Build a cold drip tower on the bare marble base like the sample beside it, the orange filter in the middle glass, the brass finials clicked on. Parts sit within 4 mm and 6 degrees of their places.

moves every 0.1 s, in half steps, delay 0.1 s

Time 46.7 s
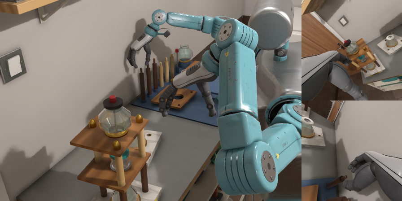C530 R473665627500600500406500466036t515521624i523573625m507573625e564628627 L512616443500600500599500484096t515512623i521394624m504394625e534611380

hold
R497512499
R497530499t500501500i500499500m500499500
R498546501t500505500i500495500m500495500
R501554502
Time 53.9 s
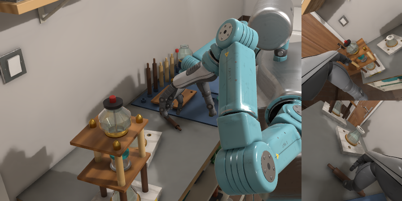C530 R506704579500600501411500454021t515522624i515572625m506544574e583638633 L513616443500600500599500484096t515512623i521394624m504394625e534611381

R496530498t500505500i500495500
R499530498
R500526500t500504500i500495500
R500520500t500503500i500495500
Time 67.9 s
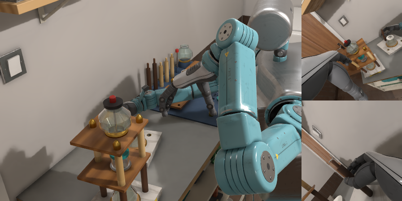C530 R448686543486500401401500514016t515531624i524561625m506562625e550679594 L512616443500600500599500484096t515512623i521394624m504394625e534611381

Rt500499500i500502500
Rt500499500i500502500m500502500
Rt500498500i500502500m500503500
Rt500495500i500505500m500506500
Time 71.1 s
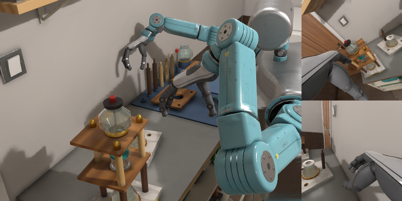C530 R470659608502586450402491481036t515521624i524572625m506572625e560637625 L513616443500600500599500484096t515512623i521394624m504394625e534611381

R526498571536492502500
R526496571535492504500e515476510
R526496571535490504500
R525498569537492503500
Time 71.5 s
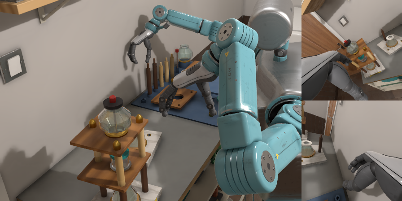C530 R476658626502597477404495471036t515521624i524572625m506572625e563631627 L513616443500600500599500484096t515512623i521394624m504394625e534611380

R523508565534492503500
R522516559530492503500
R514526538520496502500
R506532517510498501500
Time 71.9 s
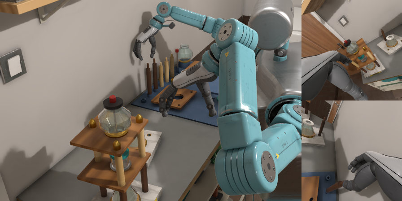C530 R480661638500600497406499466036t515521624i524572625m506572625e566631628 L512616443500600500599500484096t515512623i521394624m504394625e534611380

R500522504
R500508500
hold
hold
R500518500
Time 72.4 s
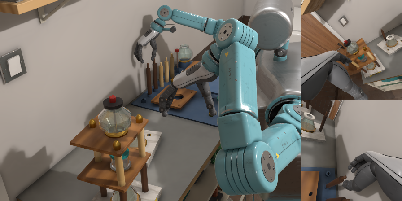C530 R480664639500600500406500465036t515521624i524572625m506572625e567632629 L512616443500600500599500484096t515512623i521394624m504394625e534611380

R503538501t501504500i500497500m500497500
R503552501t501506500i500495500m500495500
R500554500
R500546500t500505500i500495500m500495500
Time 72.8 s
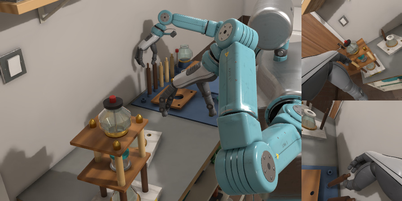C530 R481671639500600500406500466031t515524624i524570625m506570625e569635629 L512616443500600500599500484096t515512623i521394624m504394625e534611380

R500534500t500504500i500495500m500495500
R500518500t500504500i500495500m500495500
Rt500504500i500495500m500495500
Rt500504500i500495500m500495500
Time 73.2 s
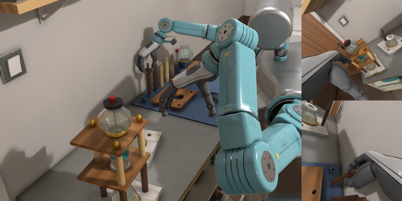C530 R481679639500600500406500466018t515530624i524563625m506563625e569638629 L512616443500600500599500484096t515512623i521394624m504394625e534611380

Rt499500500i500495500m500495500
Rt500504499i500498499m500498499
Rt501514496i499495498m500496498
Rt502523492i498492497m500493496
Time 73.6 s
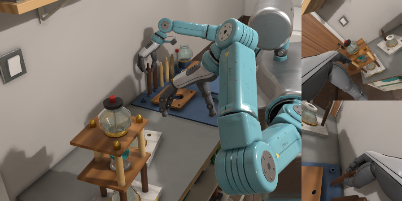C530 R481679639500600500406500466015t515530625i524560625m506560625e569638629 L512616443500600500599500484096t515512623i521394624m504394625e534611380

Rt503524491i498489496m499490495
R500496500t503523491i498488496m499489495
R500482500
R501464497t502522492i497487496e501482502
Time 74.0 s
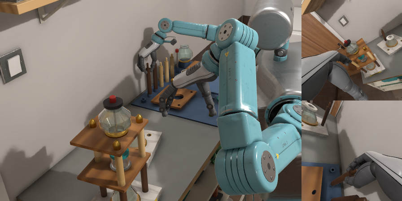C530 R481679639500600500406500465012t515534624i524561625m506560625e569637629 L512616443500600500599500484096t515512623i521394624m504394625e534611380

R499448491e501476502
R498442478
R496448447
R494458417
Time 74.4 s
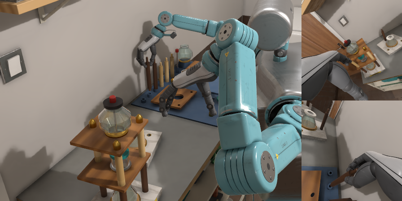C530 R480668636500600500406500466012t515533624i524561626m506559625e569633629 L512616443500600500599500484096t515512623i521394624m504394625e534611381

R494468401
R491474396
R490476394
R492476393
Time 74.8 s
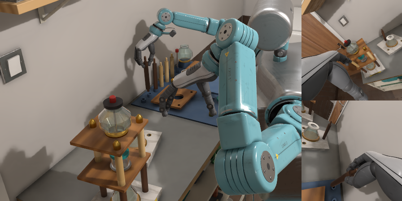C530 R479661617500600500406500466012t515533624i524561626m506559625e569632629 L513616443500600500599500484096t515512623i521394624m504394625e534611381

R492478393500500500500e478488490
R493478395
R493476395
R491476396
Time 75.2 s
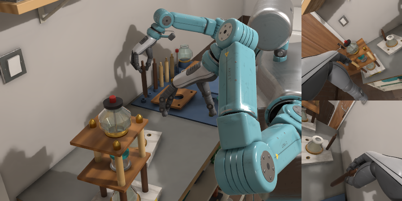C530 R477656592500600501406500466012t515533624i524561626m506559625e561630626 L513616443500600500599500484096t515512623i521394624m504394625e534611381

R491478396
R493476395
R493476395e446480460
R491476396e445476456
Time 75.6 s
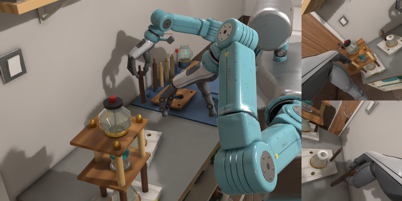C530 R475651569500600500406500466012t515533624i524561626m506559625e550627618 L512616443500600500599500484096t515512623i521394624m504394625e534611381

R491478396e443480448
R493478395e445478444
R493476395498500501500
R493480395
